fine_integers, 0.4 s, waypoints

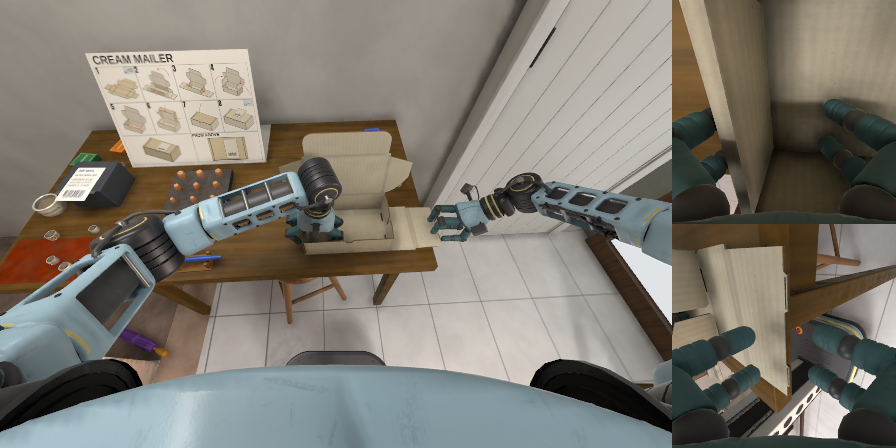R 464 -264 -3, -1 69 -72, 1 -72 -69, 40, tips 19 -28 113, 19 29 113, -19 28 112, -19 -28 112. L 435 57 15, 3 12 -99, 2 -99 -12, 60, tips 18 38 120, 19 -38 120, -19 -38 120, -19 38 120. Base. Head 0 58. Camera 123 -1 580, 53 0 -85, 0 -100 0
46358,-26381,-305,-23737,-180,50,4047,1855,-2814,11272,1857,2853,11271,-1857,2809,11232,-1857,-2795,11241,43545,5659,1504,-30164,-288,-509,5984,1819,3781,11959,1857,-3824,12006,-1857,-3833,11974,-1857,3826,12025,0,0,0,6,10118

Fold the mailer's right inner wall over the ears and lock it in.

46253,-26375,-319,-23736,-179,52,4051,1861,-2842,11305,1857,2858,11261,-1857,2770,11185,-1857,-2798,11231,43426,5899,1448,-30177,-283,-508,5954,1838,3827,11973,1857,-3789,12003,-1857,-3856,11970,-1857,3863,12042,3,6,0,-9,10100
